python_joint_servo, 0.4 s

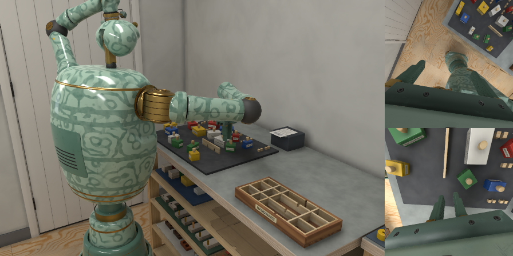R joints 87 42 -85 97 118 -110 0, 502 -217 102, -1 -2 -100, 100 -1 -1, 22. L joints 168 51 -106 110 -93 141 -172, 287 239 485, 10 0 -100, 0 -100 0, 110. Torso joints 337. Base. Camera -712 -1022 680, 72 60 -34, 64 -77 -1
right.servo_j([1.519, 0.737, -1.477, 1.686, 2.058, -1.921, 0.006])
right.gripper.move(0.022)
left.servo_j([2.936, 0.887, -1.847, 1.920, -1.631, 2.464, -3.000])
left.gripper.move(0.110)
torso.move(0.337)
base.move(0.000, 0.000, 0.000)

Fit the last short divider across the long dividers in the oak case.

right.servo_j([1.561, 0.482, -1.541, 1.538, 2.042, -1.866, 0.366])
left.servo_j([2.935, 0.886, -1.846, 1.920, -1.629, 2.463, -2.998])
